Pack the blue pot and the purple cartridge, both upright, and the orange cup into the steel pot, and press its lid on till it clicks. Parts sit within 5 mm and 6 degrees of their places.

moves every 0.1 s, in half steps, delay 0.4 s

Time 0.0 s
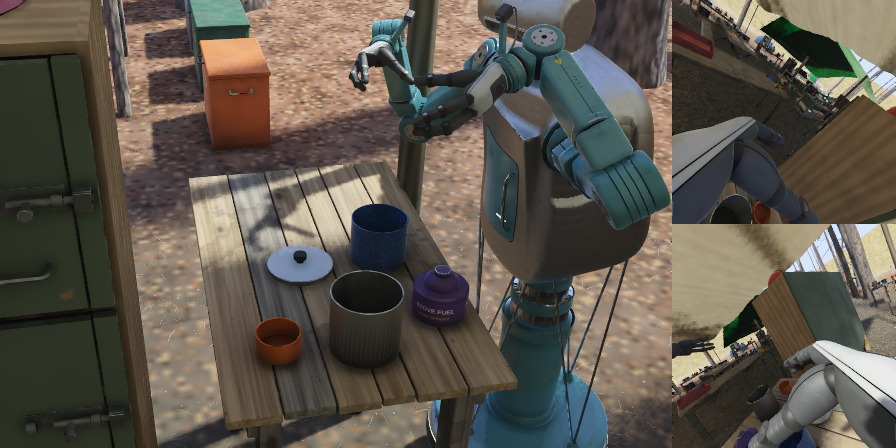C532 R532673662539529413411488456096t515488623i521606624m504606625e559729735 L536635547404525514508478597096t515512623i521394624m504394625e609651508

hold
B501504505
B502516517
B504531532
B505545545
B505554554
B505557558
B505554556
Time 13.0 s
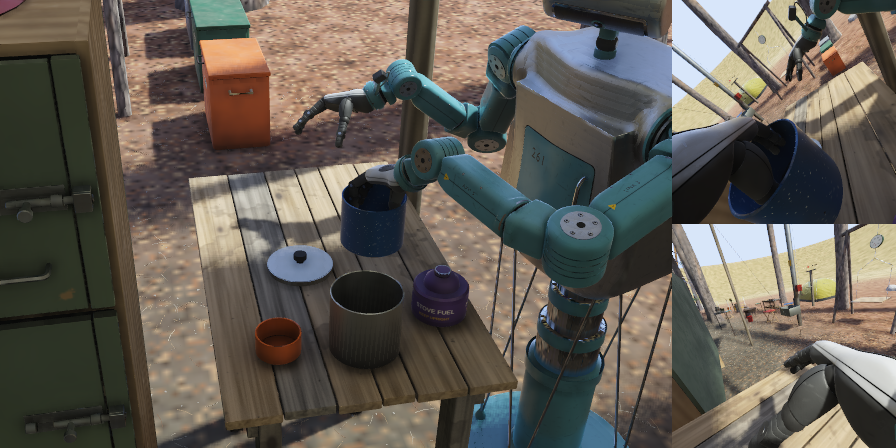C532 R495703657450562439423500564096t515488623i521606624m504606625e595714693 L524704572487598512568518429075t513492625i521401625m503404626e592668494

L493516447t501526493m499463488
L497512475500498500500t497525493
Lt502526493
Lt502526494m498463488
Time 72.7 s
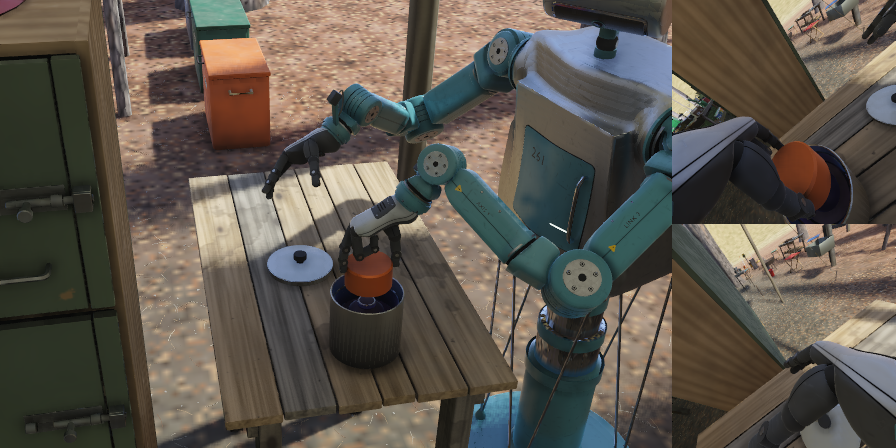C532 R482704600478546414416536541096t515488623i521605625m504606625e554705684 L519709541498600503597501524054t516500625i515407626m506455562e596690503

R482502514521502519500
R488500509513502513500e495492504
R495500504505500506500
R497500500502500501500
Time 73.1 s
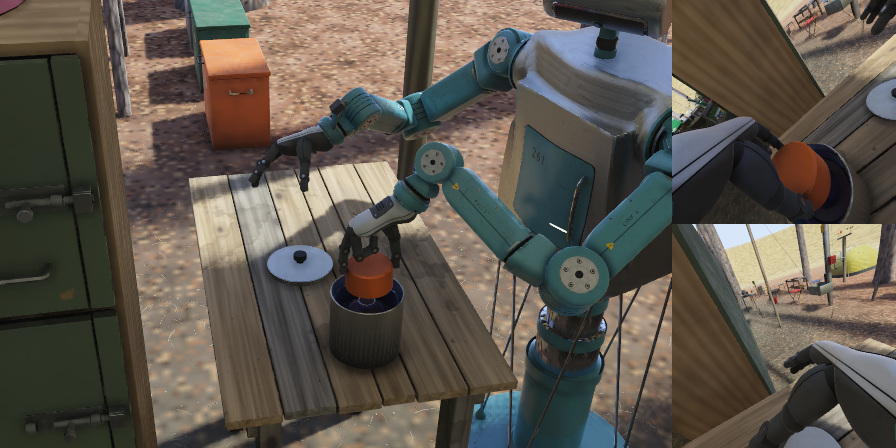C532 R476704605467558426413511547096t515488623i521605625m504606625e552703684 L519709541500600501597500524054t515500625i515407626m506455562e595689503

R500500500
hold
L500504500
L500514500499500504500
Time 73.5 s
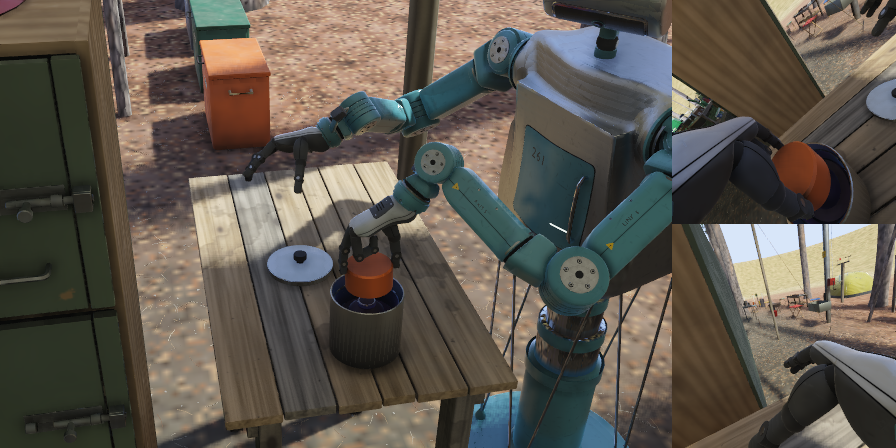C532 R473704607462562431413500548096t515488623i521605625m504606625e551701685 L519709541500600501597500524054t514500625i515407626m506455562e595689503

L500528500498500509500
L500542500t501488501
L500550500500500503500
L500552500e517518498
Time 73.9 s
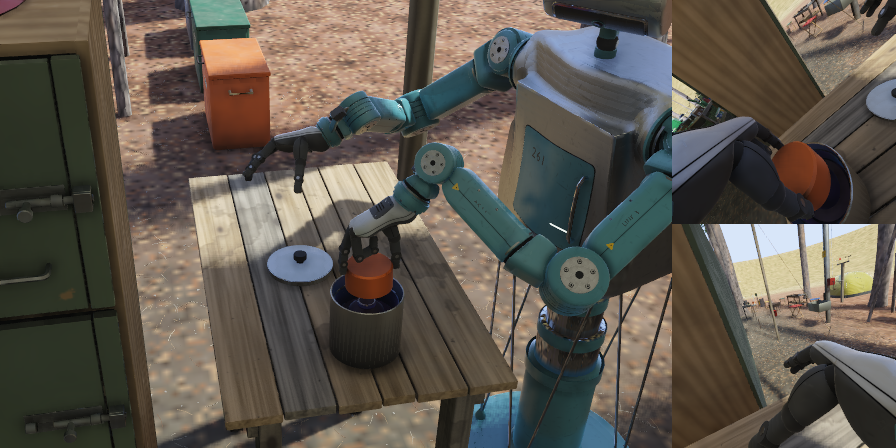C532 R473704607462562431413500549096t515488623i521605625m504606625e551701685 L519709541499600501597501524054t514500625i515407626m506455562e595690503

L500546500
L500534500
L500524500
L500512500
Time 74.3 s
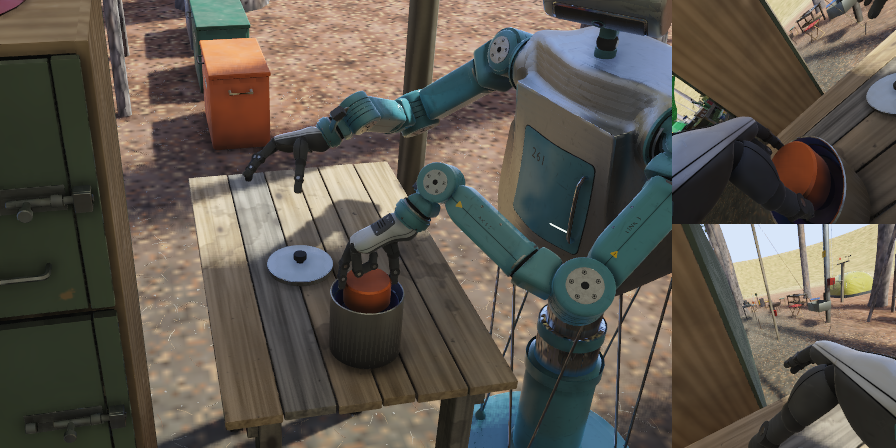C532 R473704607462562431413500549096t515488623i521605625m504606625e551701685 L519719541495600501597504524054t515500625i515407626m506455562e599694503

hold
hold
Lt501492501i500507501
Lt500499500i500501500
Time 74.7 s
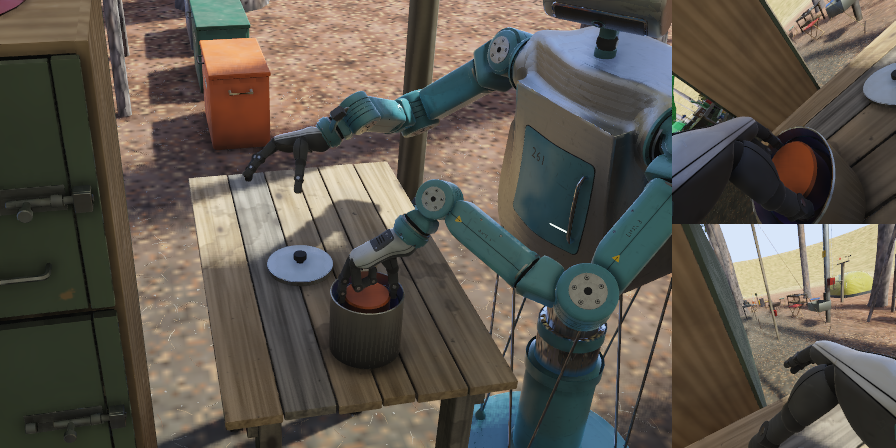C532 R473704606462562431413500549096t515488623i521605625m504606625e551701685 L519725541495600500597504524054t515500625i515407626m506455562e601697503

Lt500501500i500499500
Lt500502500i500499500
Lt500502500i500498500
hold
Lm500500501
Lt500501500i500498500m500501505
Lt500502500i500498500m500501506
Li500498500m500500506
L500494500m500500506
L500482500
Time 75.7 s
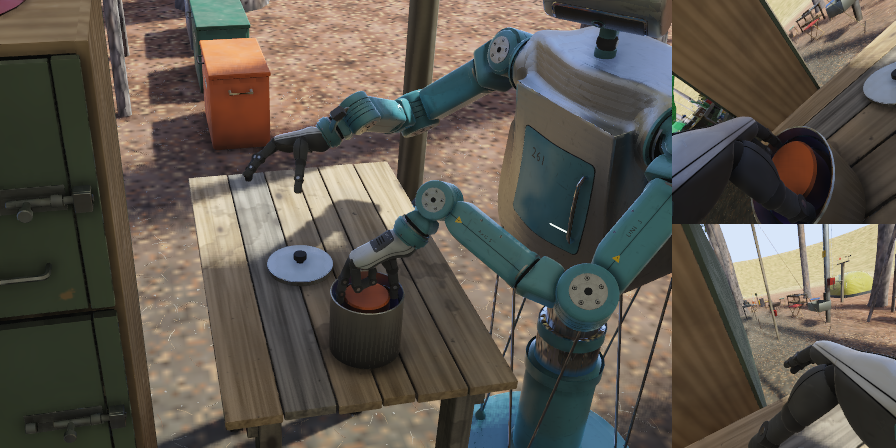C532 R473704606462562431413500549096t515488623i521605625m504606625e551701685 L519725541495600501597504524059t515503625i515403626m506455563e601697503

L500468500
L500458500m500500502
L500452500
L500456500
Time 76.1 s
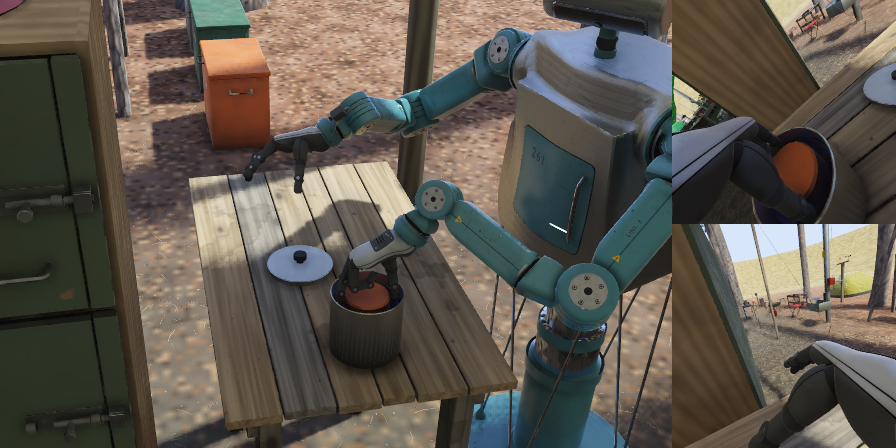C532 R473704606462562431413500549096t515488623i521605625m504606625e551701685 L519724541495600501597504524061t515505625i515401626m506456571e601697503

L502468501
L500484500
hold
hold
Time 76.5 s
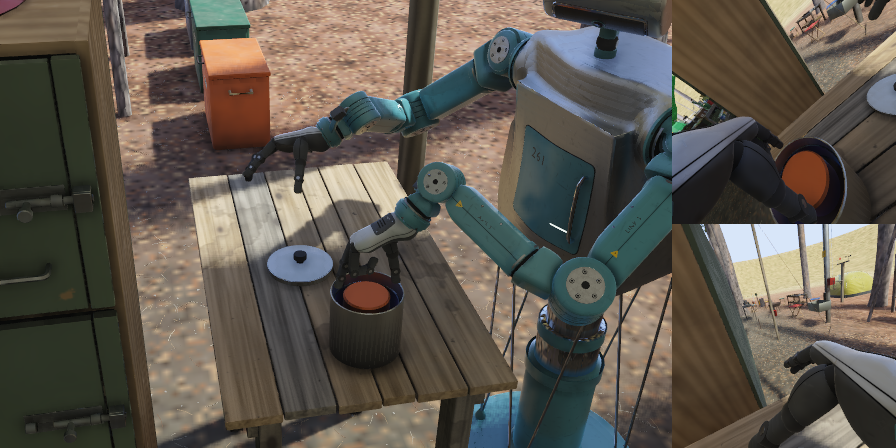C532 R473704606462562431413500549096t515488623i521605625m504606625e551701685 L519715541495600501597505524062t515505625i515401626m506456574e598694503

L500500500
Rm500496500
Ri498501500m500476497
Ri496501499m501449480
Ri495501499m502446456
Rm502468457
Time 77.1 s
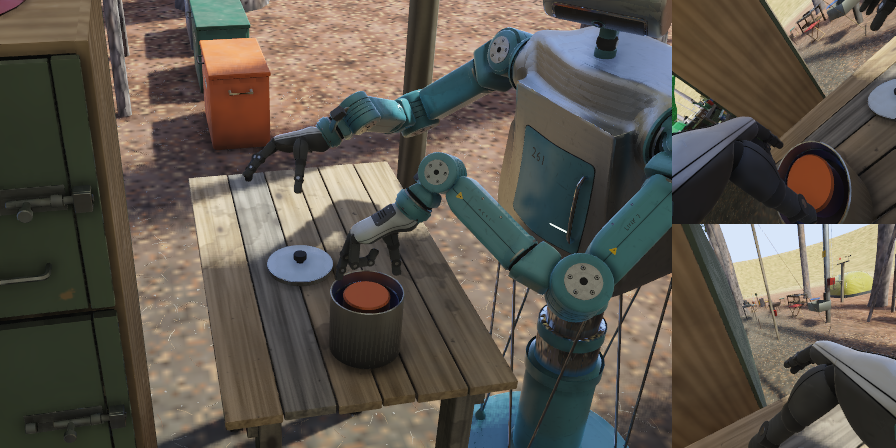C532 R473704606462562431413500549096t515488623i521605625m504606625e551701685 L519712541495600501597504524062t515505625i515401626m506456574e597692503

Ri498500500m501489475
hold
Rm500499495
R500502500t500501501i500498501 L501500498
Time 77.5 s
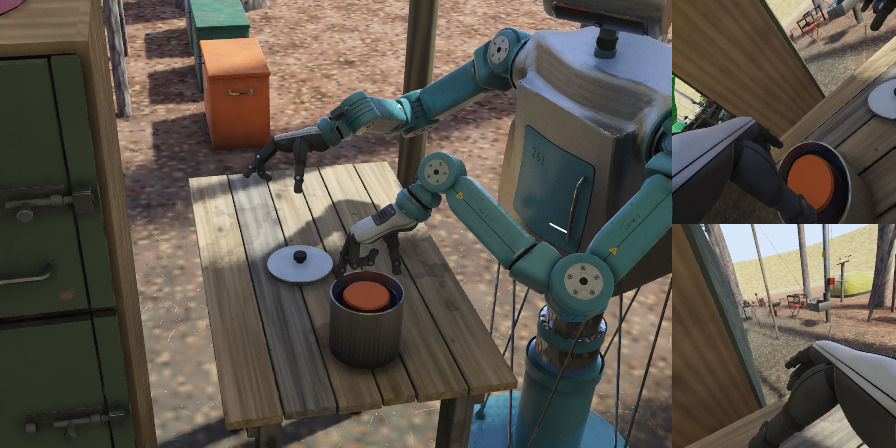C532 R473704606462562431413500549077t515488623i517605624m505554603e551701685 L519712541495600501597504524062t515505625i515401626m506456574e597692503

R509516502t500507502i500493502 L509498489505494504500
R518536503t500512501i500488501 L518496473510488507500
R528556506503500500500t500512501i500488501 L527494458516482512500
R535574510t500509498i500492497 L535492448518476516500e559520459
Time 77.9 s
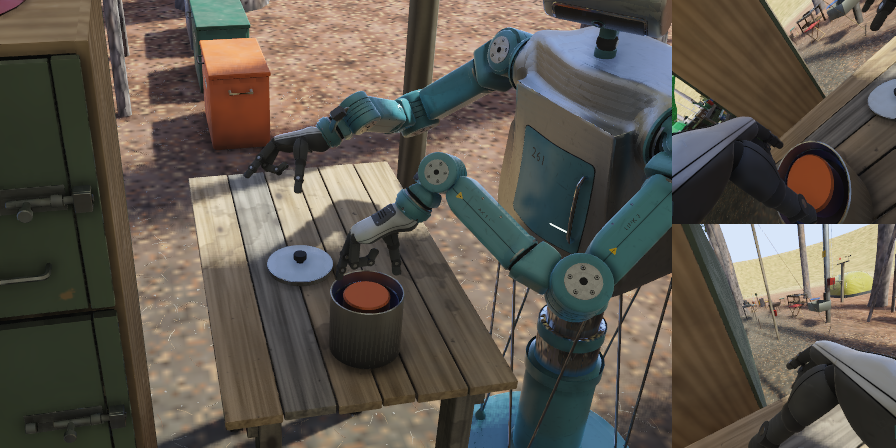C532 R473704606462562431413500549072t515488623i515606624m506544577e551701685 L519712541495600501597504524062t515505625i515401626m506456574e597692503

R541582512503498500500t500508494i500491489 L537492445519472517500
R543584510504498498500t500510487i500489482 L538492444521472519500
R543584510t501511484i501490485e546516515 L538494444522474517500
R543580510501498498500t500504491i501497493 L538494444522474517500
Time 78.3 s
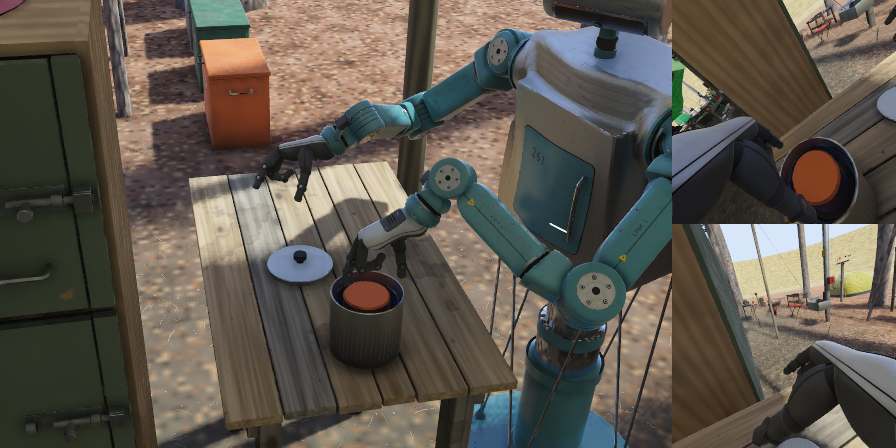C532 R476711607462563432413500549054t515499625i515592626m506544574e555704686 L522712536490599507594507532062t515505625i515401626m506456574e603695499

R534564508501498498500t500505494i500498499 L538494444521472519500
R521548506t500504498i500497499m500500499 L540494445521472519500
R510528503503500500500t500501498i500499499m500499500 L540494445519472517500
Rt500501499i500498499 L537494445521474516500
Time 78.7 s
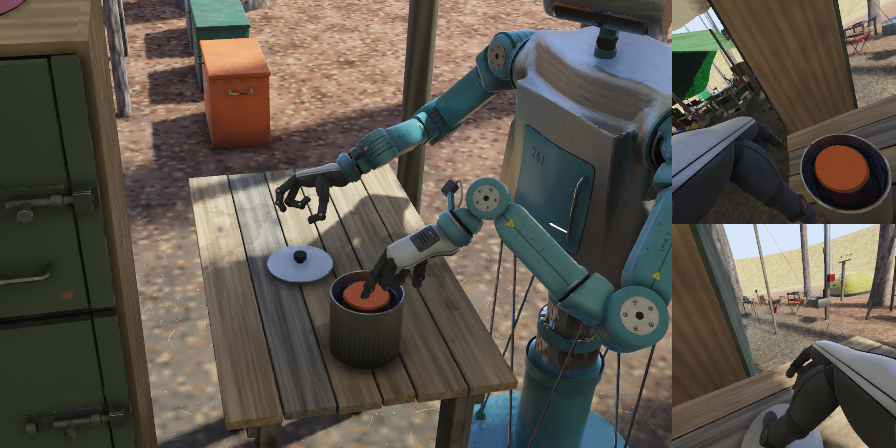C532 R485729609463564433412500548033t516513613i516578609m506544574e566708690 L529710525475595518585513551062t515505625i515401626m506456574e617699491

Rt500500499i500501500 L537492445522474517500e570504488
L539494446521472519500e573502490
Rm500501500 L539494446521472519500
L539494446519472517500
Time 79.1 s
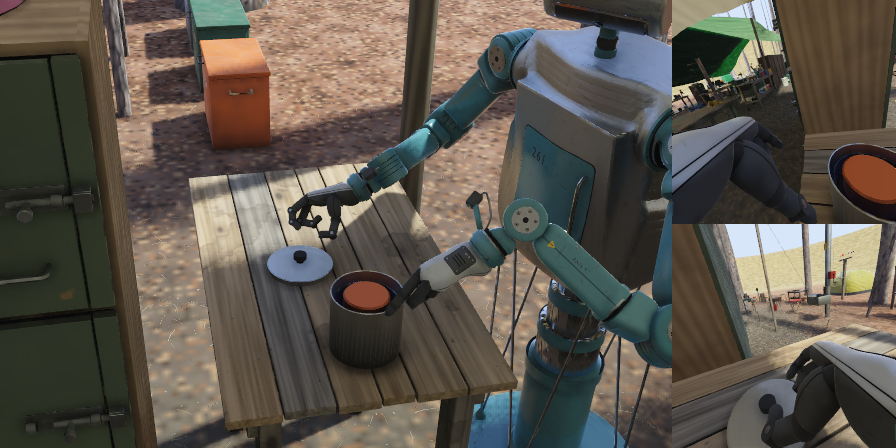C532 R491739611464565433412500547027t516517607i516575607m506544574e572711691 L537708513458587526571514569062t515505625i515401626m506456574e633703488

L537494448519472517500
L537496448519474517500
L531496456516478515500
L523498467513484510500
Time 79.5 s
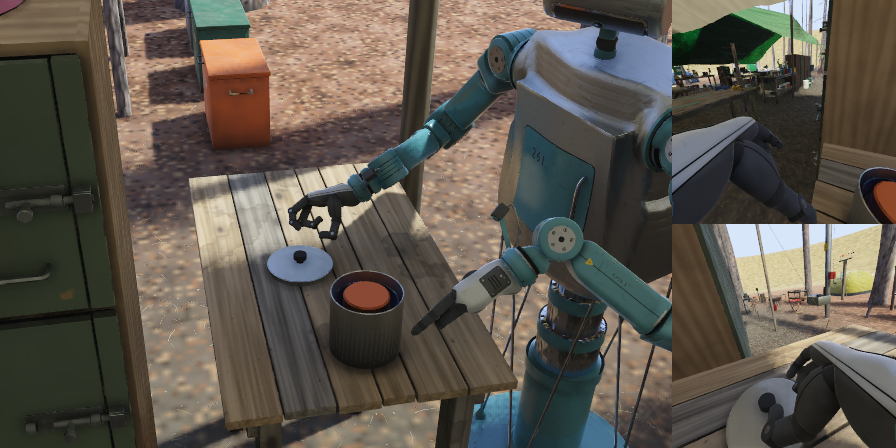C532 R491740611464565433412499547027t516517606i516576607m506543574e572711691 L544706502442576529554509584062t515505625i515401626m506456574e648704486

L511498483508490506500
L505500494
hold
hold
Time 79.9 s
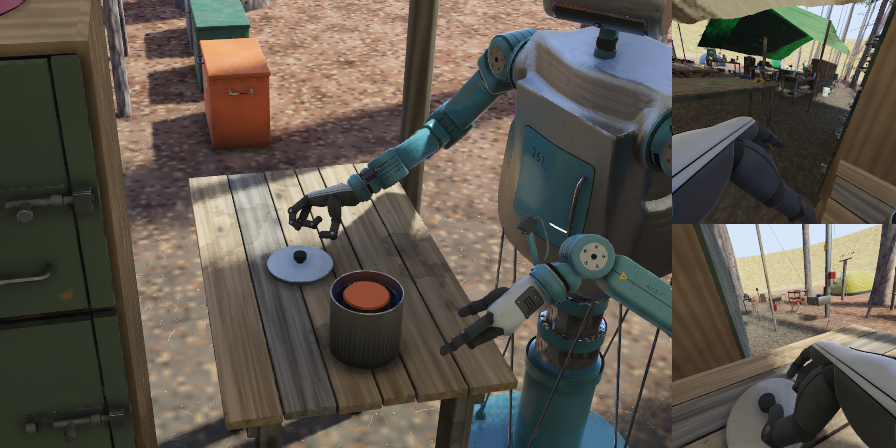C532 R491739611464565433412499547028t516517606i516576607m506544574e572711691 L552704490427563527536502593062t515505625i515401626m506456574e662704488

hold
hold
L499500502
hold
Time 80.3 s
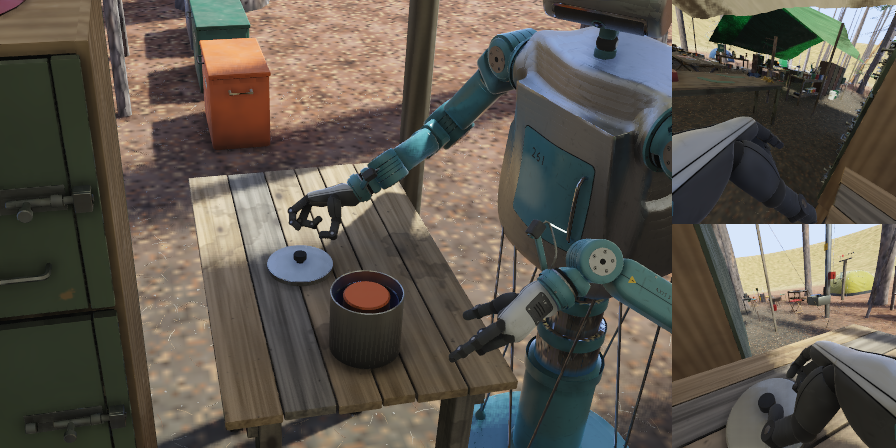C532 R491740611464565433412499547028t516517606i516576607m506544574e572711691 L553704489425561526533500594062t515505625i515401626m506456574e663705489

hold
R493516490
R487530477498500499500
R482538471
R482536471
R487534475
R490528477e495510474
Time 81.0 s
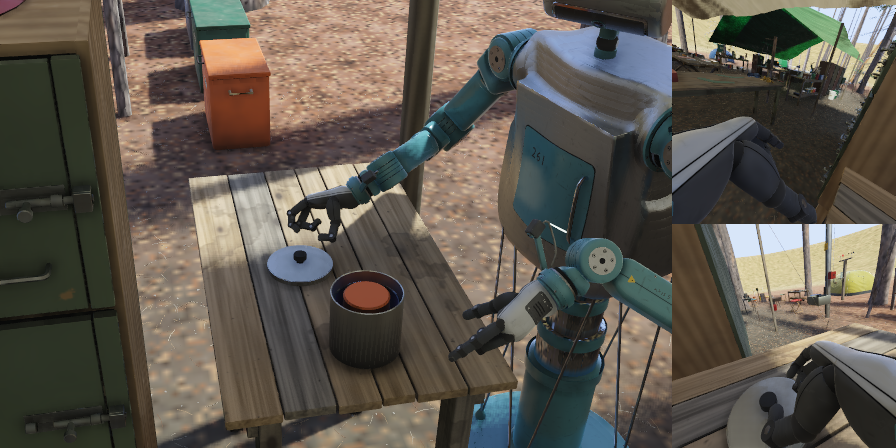C532 R490742609464565433412500547028t516517606i516576607m506544574e572711690 L552704489425561526533500594062t515505625i515401626m506456574e663705489

R493516487e494504485
hold
hold
hold
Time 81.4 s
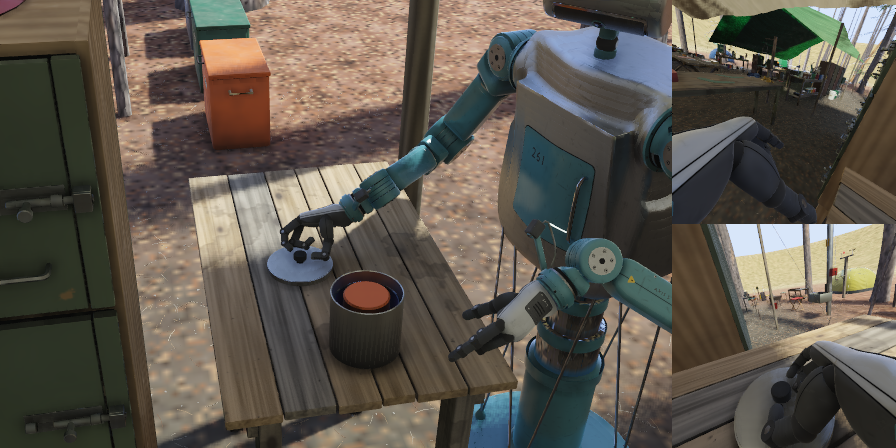C532 R486749604465565433412500547028t516517606i516576607m506544574e571716682 L552704489425561526533500594062t515505625i515401626m506456574e663705489

hold
hold
R499500502
hold
R499500502
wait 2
R500500497t500503500i500498501
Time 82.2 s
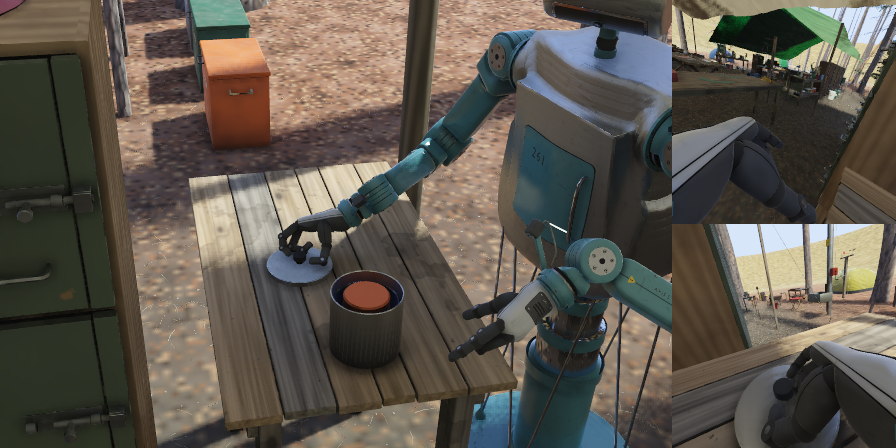C532 R486750603465565433412500547028t516517606i516576607m506544574e570716680 L552704489425561526533500594062t515505625i515401626m506456574e663705489

R501500496t501508500i501492501
R501500496t501512500i501488500
Ri501488500
Rt501506500i501495500
Rt500497499i501497498
Rt500503497i502490494m500500497
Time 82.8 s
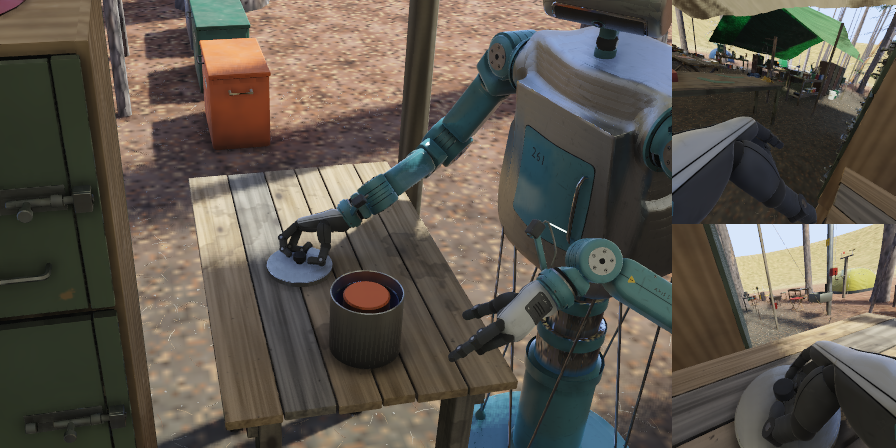C532 R486750602465565433412500547020t516522607i517571608m506544574e570716680 L552704489425561526533500594062t515505625i515401626m506456574e663705489

Rt501512494i503483490
R500500500t501516493i503484491m500500497
Rt502518492i504480490m500500497
Rt502520491i504479489m500500497
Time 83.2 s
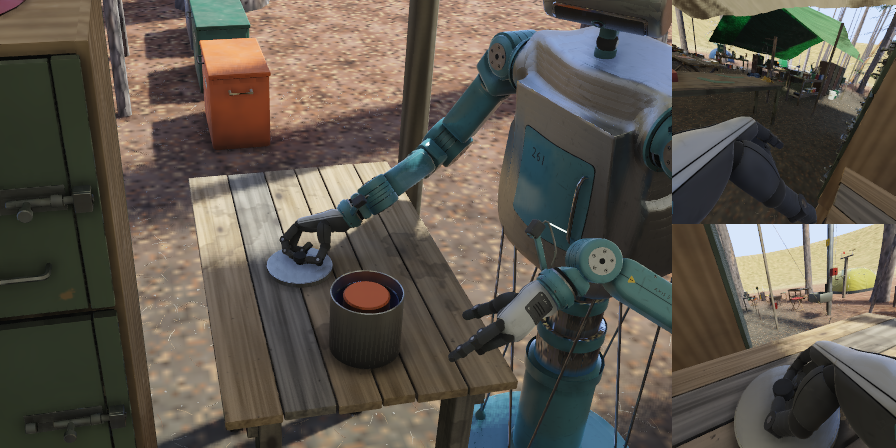C532 R486750602465565433412500547014t517526607i518565608m506544574e570716680 L552704489425561526533500594062t515505625i515401626m506456574e663705489

R500496500m500500497
R500476500m500500497
R500454500t502518491m500500497
R500446500t502517491i503480488m500500497
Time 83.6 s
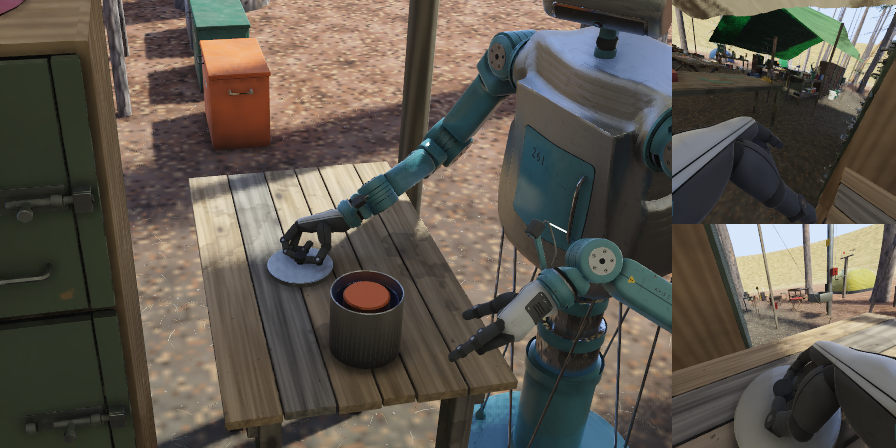C532 R486750602464565433412500547012t517527607i518563608m506544570e570717680 L552704489425561526533500594062t515505625i515401626m506456574e663705489

R500452500t502516492i503481489m500500497
R500470500
Rt502515492m500501498
Rt501515493i503482490
